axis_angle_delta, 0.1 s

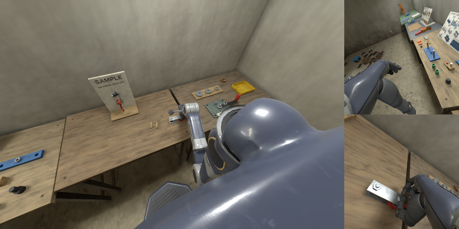R 446 -385 863, 0 0 -100, 89 -45 0, 5, tips 17 32 107, 18 60 108, 7 45 64, -10 42 57, -22 41 52. L 341 480 1231, 25 8 -97, -3 -100 -9, 96, tips 15 12 123, 21 -106 124, 4 -106 125, -13 -107 122, -28 -104 102. Base. Head -36 53. Camera 92 -43 1524, 49 -36 -80, -59 -81 0

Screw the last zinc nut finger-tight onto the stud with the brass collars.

right position: -0.1 0.1 0.0; rotation: -0.01 -0.01 -1.00 21.7; gripper: 0.0; thumb: 0.1 0.3 -0.1; index: 0.1 -0.5 -0.3; middle: 0.0 0.0 0.0; ring: 0.0 0.0 0.0; little: 0.1 0.0 0.0
base: 0.0 0.0 0.0
